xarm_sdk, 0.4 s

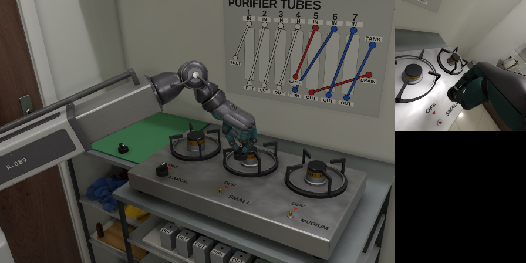R 593 -483 203, -1 0 -100, 39 -92 0, 7, tips 16 37 121, 23 60 122, 7 58 122, -8 28 65, -16 31 57. Base. Camera -216 -939 706, 73 53 -44, 56 -82 -7
arm.set_servo_cartesian([593.3, -483.5, 202.8, 179.9, 0.4, 22.8])
arm.set_gripper_position(62)
arm.move_thumb(15.8, 37.2, 121.3)
arm.move_index(22.9, 59.7, 122.2)
arm.move_middle(6.7, 58.3, 122.2)
arm.move_ring(-7.8, 28.2, 65.5)
arm.move_little(-16.4, 30.7, 57.1)
base.move(0.0, 0.0, 0.0)

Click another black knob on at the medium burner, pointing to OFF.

arm.set_servo_cartesian([560.7, -578.0, 195.0, 179.3, 0.5, 11.6])
arm.set_gripper_position(0)
arm.move_thumb(17.4, 55.2, 112.9)
arm.move_index(21.5, 50.0, 119.4)
arm.move_middle(5.8, 47.8, 117.5)
arm.move_ring(-8.0, 28.2, 63.9)
arm.move_little(-15.7, 30.8, 57.8)
base.move(-0.1, 0.0, 0.0)
